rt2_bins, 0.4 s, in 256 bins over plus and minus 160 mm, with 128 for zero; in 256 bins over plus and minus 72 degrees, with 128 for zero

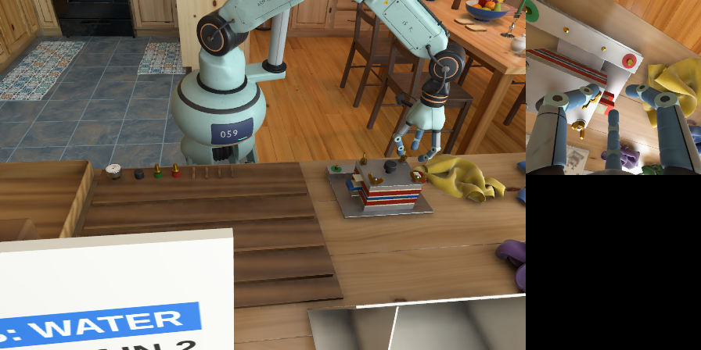R 456 383 123, -1 0 -100, 34 94 0, 44, tips 0 -32 147, 25 14 147, -25 15 146. Base. Camera 1040 -329 681, -70 32 -63, 38 92 5

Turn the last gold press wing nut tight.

0 148 130 127 128 128 128 182 128 130 127 128 128 128 128 128 128 128 128 128
